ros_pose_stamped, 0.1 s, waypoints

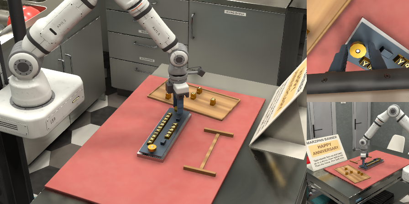R 543 242 931, 0 0 -100, 65 -76 0, 37. Base. Camera 1153 -1273 1982, -36 77 -53, 91 41 -2
pose: {position: {x: 0.5434, y: 0.2423, z: 0.9306}, orientation: {x: 0.938, y: 0.347, z: 0.001, w: 0.001}}
gripper: {position: 0.0370}
base: {forward: 0.0000, left: 0.0000, turn_left: 0.000}

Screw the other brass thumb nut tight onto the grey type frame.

pose: {position: {x: 0.5428, y: 0.2421, z: 0.9334}, orientation: {x: 0.818, y: 0.575, z: 0.002, w: 0.005}}
base: {forward: 0.0008, left: 0.0000, turn_left: 0.000}
